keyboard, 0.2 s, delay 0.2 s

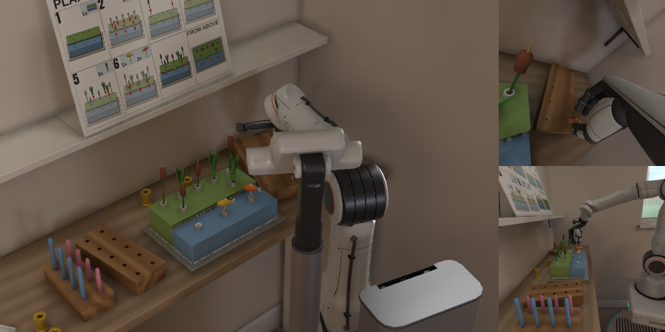R 105 1200 1704, 14 99 5, 6 -6 100, 29, tips 21 41 177, 34 91 178, 9 92 178, -14 57 94, -31 55 85. Base. Camera 1292, 0 58 81, 100 0 0

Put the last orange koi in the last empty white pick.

> f8 x1
